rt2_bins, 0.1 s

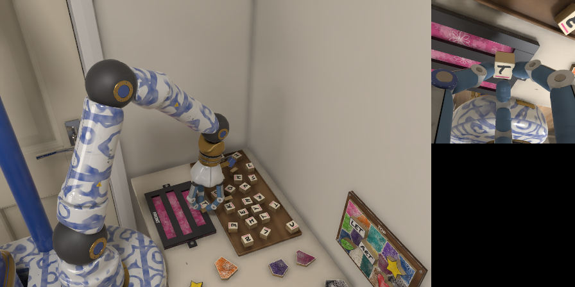R 362 175 80, -18 -8 -98, -4 -100 9, 19, tips 0 -19 146, 17 10 146, -11 7 144. Camera 203 -620 934, 19 76 -62, 97 -25 -1

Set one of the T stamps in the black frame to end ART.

0 125 127 123 127 129 122 247 128 128 128 128 128 128 128 128 128
